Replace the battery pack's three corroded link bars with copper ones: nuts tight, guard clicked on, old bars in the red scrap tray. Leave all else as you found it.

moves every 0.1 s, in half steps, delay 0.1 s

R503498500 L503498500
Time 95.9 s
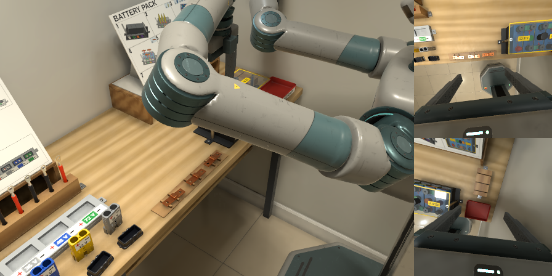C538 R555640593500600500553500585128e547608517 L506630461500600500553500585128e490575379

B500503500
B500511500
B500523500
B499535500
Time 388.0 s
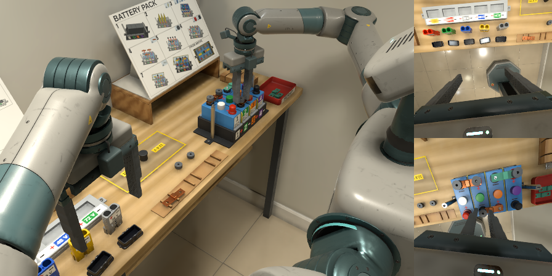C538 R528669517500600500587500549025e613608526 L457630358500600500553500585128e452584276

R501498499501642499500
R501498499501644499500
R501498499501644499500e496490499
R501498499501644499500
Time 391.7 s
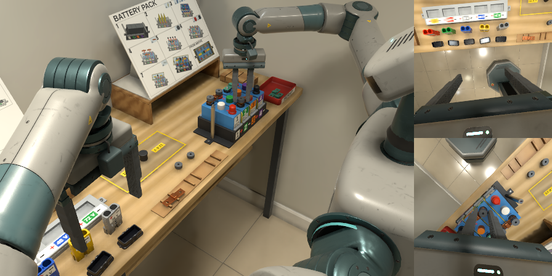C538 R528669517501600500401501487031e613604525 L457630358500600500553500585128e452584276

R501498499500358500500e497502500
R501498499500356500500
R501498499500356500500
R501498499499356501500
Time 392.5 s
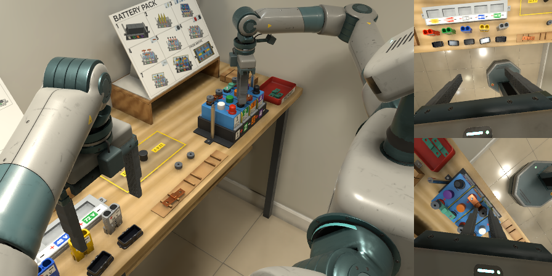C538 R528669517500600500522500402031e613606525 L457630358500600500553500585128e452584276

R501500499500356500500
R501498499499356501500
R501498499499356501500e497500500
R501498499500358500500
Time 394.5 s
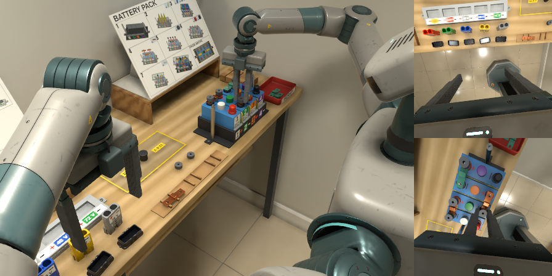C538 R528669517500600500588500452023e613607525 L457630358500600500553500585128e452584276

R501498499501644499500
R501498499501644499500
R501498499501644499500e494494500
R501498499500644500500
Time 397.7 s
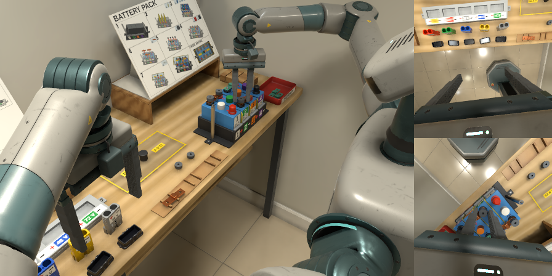C538 R528669517500600500401500484032e613604525 L457630358500600500553500585128e452584276

R501498499501364501500
R501498499500364500500e496506501
R501498499500366500500
R500498497499366501500e497500500
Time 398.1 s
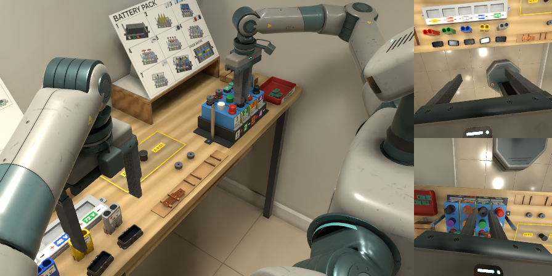C538 R528669517500600500442500419032e613605525 L457630358500600500553500585128e452584276

R500498497499366501500
R501498499499366501500
R501498499500366500500
R501498499500366500500e496506501
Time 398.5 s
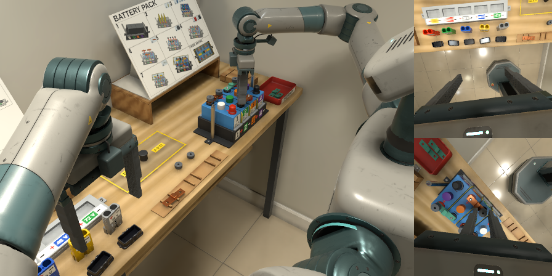C538 R528669517500600500515500401032e613606525 L457630358500600500553500585128e452584276

R501498499500364500500
R501498499500364500500
R501498499500366500500e494500500
R501498499500366500500
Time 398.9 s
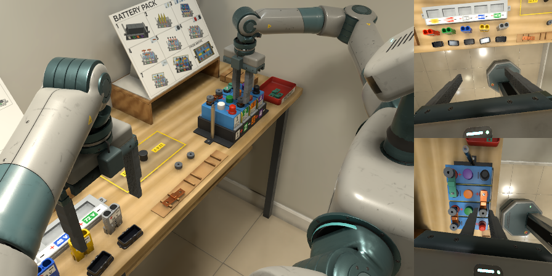C538 R528669517500600500581500441032e613607525 L457630358500600500553500585128e452584276

R501498499500366500500
R501496499499364501500
R501498499499366501500
R503498497500366500500e494500500
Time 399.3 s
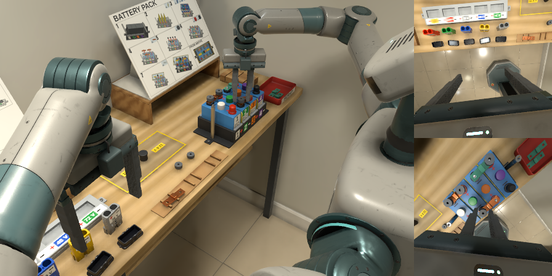C538 R528669517500600500599500515032e613608526 L457630358500600500553500585128e452584276

R501498499500366500500
R500498497500364500500
R501498499500372500500
R501498499500404500500
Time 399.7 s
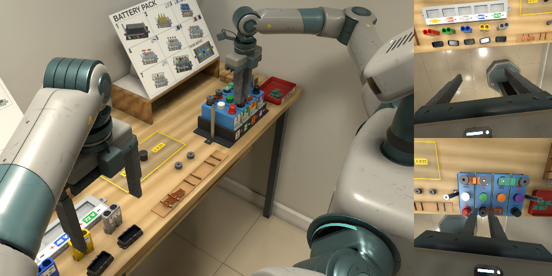C538 R528669517500600500560500580032e613608526 L457630358500600500553500585128e452584276

R501498499500444500469
R501498499500480500500
R501498499500506500500
R501498499500550500500e497496500
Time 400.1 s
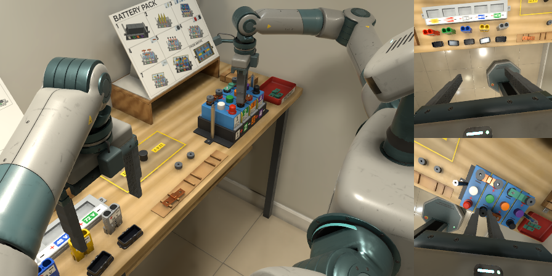C538 R528669517500600500531500595023e613609526 L457630358500600500553500585128e452584276

R501498499500590500500
R501498499501620499500
R501498499501632499500e496490499
R501498499501636499500
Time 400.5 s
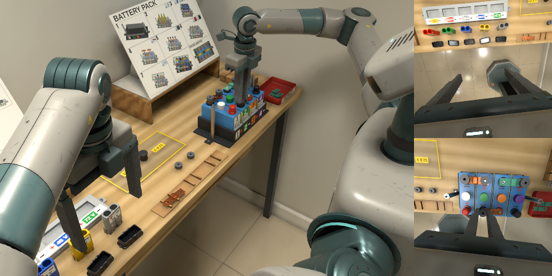C538 R528669517500600500573500568022e613609526 L457630358500600500553500585128e452584276

R501498499501638499500
R501498499501638499500
R501498499501636499500e494494500
R501498499500636500500
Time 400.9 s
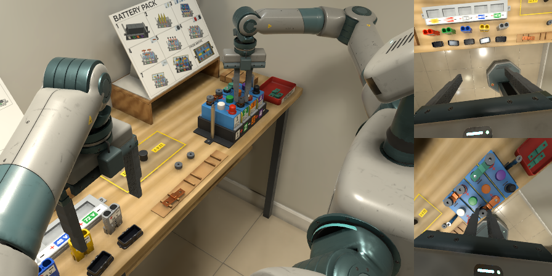C538 R528669517500600500600500496022e613608525 L457630358500600500553500585128e452584276

R501498499500636500500
R501498499500638500500e496490499
R501498499500638500500
R501498499500636500500
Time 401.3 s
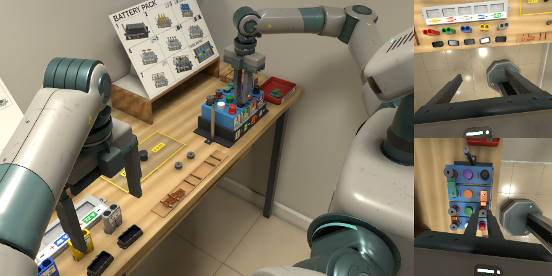C538 R528669517499600500567501426022e613607525 L457630358500600500553500585128e452584276

R501498499500636500500
R501498499500636500500e493490499
R501498499500638500500
R501498499500638500500
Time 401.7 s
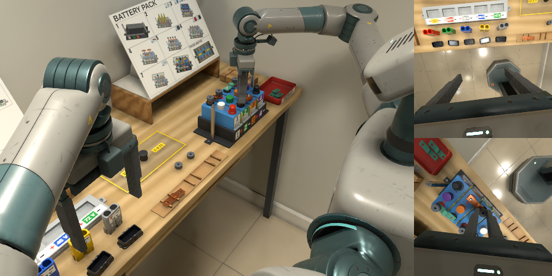C538 R528669517500600500495500400022e614606525 L457630358500600500553500585128e452584276

R501498499499636499500
R501498499499636499500
R501500499500636500500e493492499
R501500499501638499500
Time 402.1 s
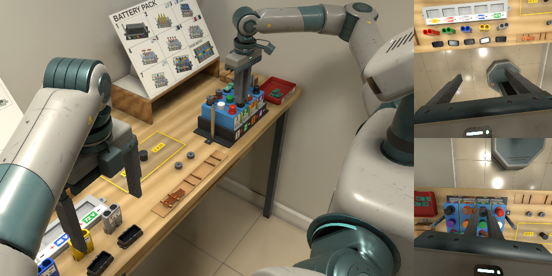C538 R528669517500600500425500433022e613605525 L457630358500600500553500585128e452584276

R501500499501634499500
R501500499501624499500
R501498499501608499500e494494500
R501498499501586499500
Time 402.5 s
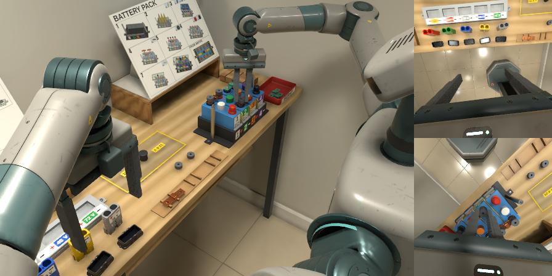C538 R528669517500600500400500503022e614604525 L457630358500600500553500585128e452584276

R501498499501566499500
R501498499500554500500
R501498499499546499500
R501498499499532499500
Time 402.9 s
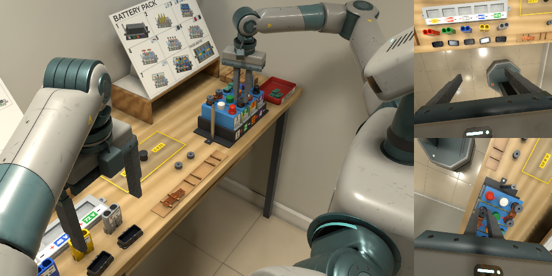C538 R528669517500600500409500541022e613604525 L457630358500600500553500585128e452584276

hold
hold
hold
hold
R501498499500516500500
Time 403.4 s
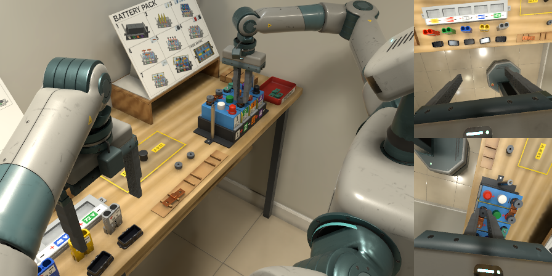C538 R528669517500600500413500550022e613604525 L457630358500600500553500585128e452584276

R501498499500528500500
R501498499499528499500
hold
hold
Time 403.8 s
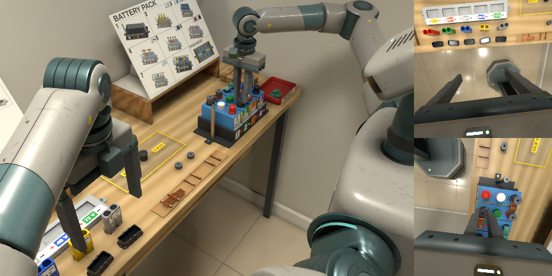C538 R528669517500600500420500560022e613604525 L457630358500600500553500585128e452584276

hold
hold
R501498499500502500511
Re496492499
hold
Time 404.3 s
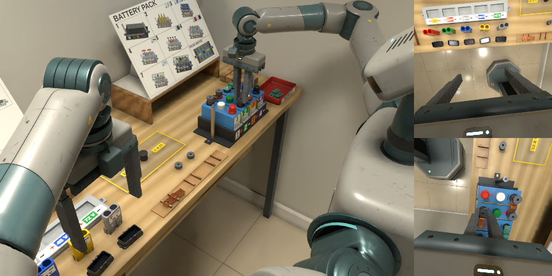C538 R528669517500600500421500561031e613604525 L457630358500600500553500585128e452584276

hold
R503490497
R503474500500502500500
R501460513500510500500
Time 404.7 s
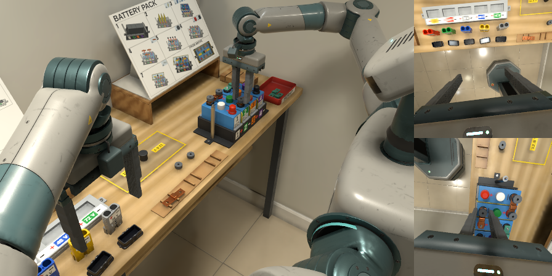C538 R528669517500600500421500561033e613603525 L457630358500600500553500585128e452584276

R498458535500524500500
R495466561500542500500
R494480582500556500500
R491490593500564500500
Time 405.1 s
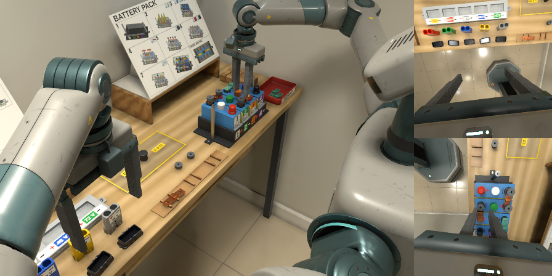C538 R528663522500600500428500570033e613601524 L457630357500600500553500585128e452584276

R494498599501566499500
R494498599501566499500
R492500598501566499500e467492498
R494508585503558500500
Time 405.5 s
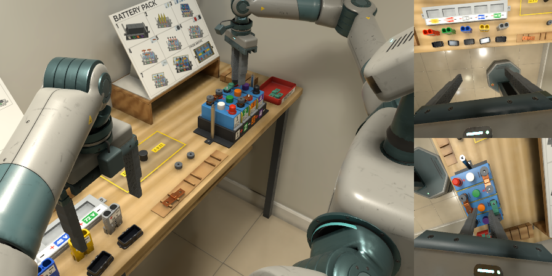C538 R527662538500600499459501591033e611601525 L457630358500600500553500585128e452584276

R494524565503546500500
R497534540503528500500
R498538518
R501528507
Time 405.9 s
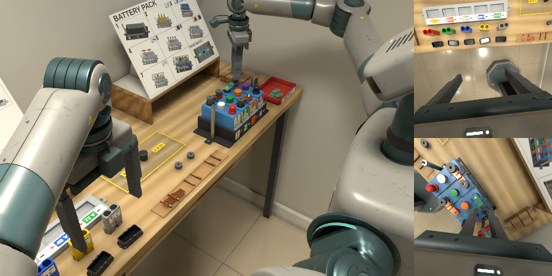C538 R526665551501600499487501599033e607601525 L457630358500600500553500585128e452584276

R503516500501502501500
hold
hold
hold
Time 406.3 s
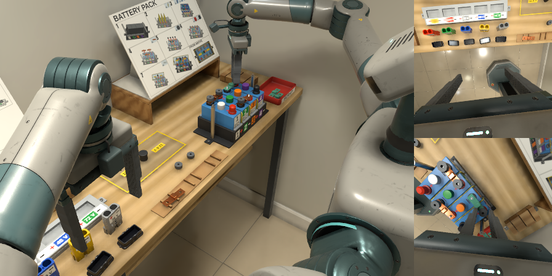C538 R526669552500600500489500599033e607603525 L457630358500600500553500585128e452584276

R500498497500498500467
R500498497500494500500
R500496497500490500500
R500496497500482500500
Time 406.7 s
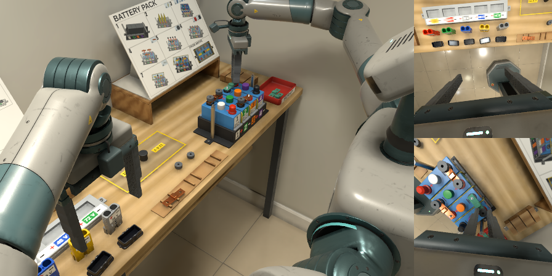C538 R526669552500600500488500599024e607603525 L457630358500600500553500585128e452584276

R500496497500446500500
R500496497500408500500
R500496497500376500500
R500496497500366500500e494502500
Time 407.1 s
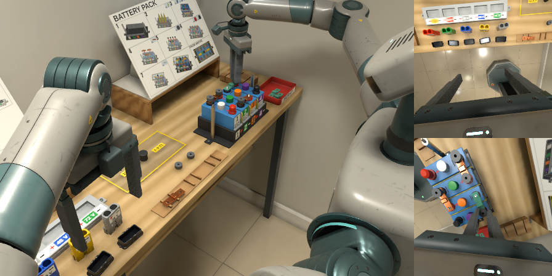C538 R526669552500600500455500589024e607603525 L457630358500600500553500585128e452584276

R500496497499362501500
R500496497499362501500
R500496497499360501500
R500496497499360501500
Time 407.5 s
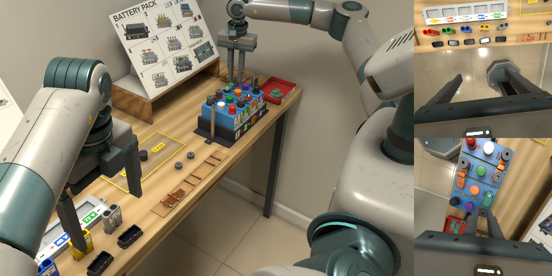C538 R526669552501600500405500531024e607604525 L457630358500600500553500585128e452584276

R500496497499360501500e494502500
R500496497499362501500
R500496497499362501500
R501496499499360501500
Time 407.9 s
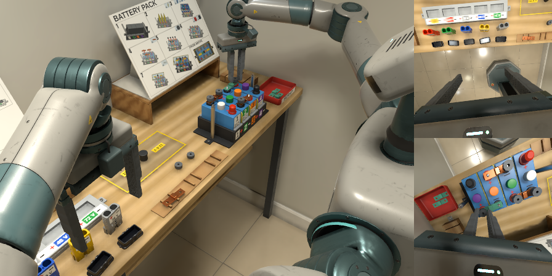C538 R525669552501600500412501453024e606605525 L457630358500600500553500585128e452584276

R501496499499360501500
R501496499499360501500e497502500
R500496497499362501500
R500496497499362501500
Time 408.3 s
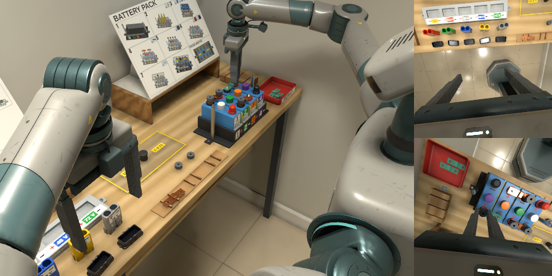C538 R525669552500600501474501404024e607606526 L457630358500600500553500585128e452584276

R500496497499362501500
R501496499499360501500
R501496499497360500500e492502500
R501496499497360500500
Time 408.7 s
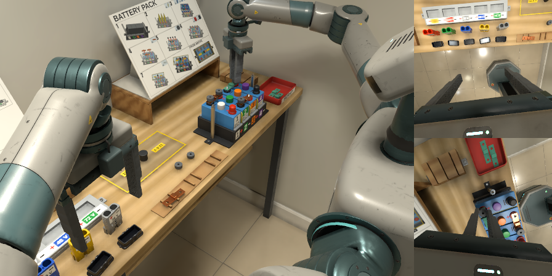C538 R525669552500600501551501414024e607607526 L457630358500600500553500585128e452584276

R501496499499362499500
R501496499500362500500
R501496499500362500500e492500500
R501496499500360500500
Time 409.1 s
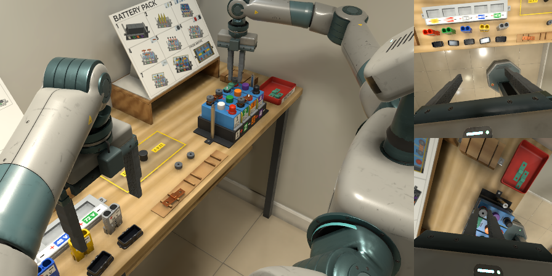C538 R525669552499600500597501477024e607608526 L457630358500600500553500585128e452584276

R501496499500360500500
R501496499500360500500
R501496499500362500500
R501496499500368500500e492500500
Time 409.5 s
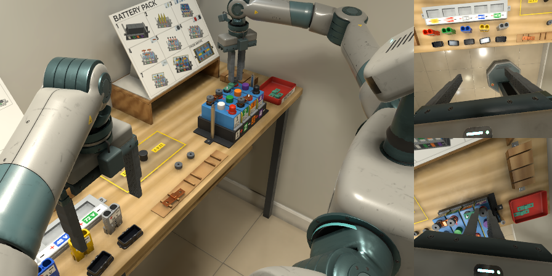C538 R525669552500600500584500555024e607608526 L457630358500600500553500585128e452584276

R501496499500406500500
R501496499500448500500
hold
hold
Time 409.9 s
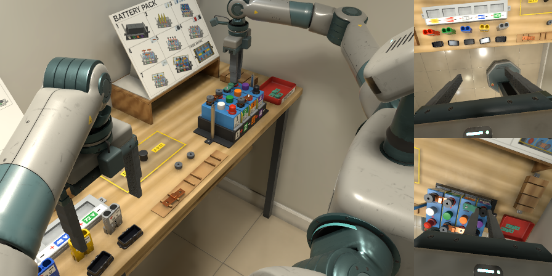C538 R526669552500600500546500589024e607608526 L457630358500600500553500585128e452584276

hold
hold
R500498497500504500510
R500498497500516500507
R500498497500554500500
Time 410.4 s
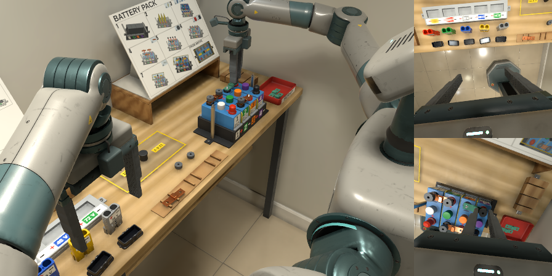C538 R525669552500600500546500589034e607608526 L457630358500600500553500585128e452584276

R501498499500596500500
R501498499500626500500
R503498497500638500500e494494500
R503498497500642500500
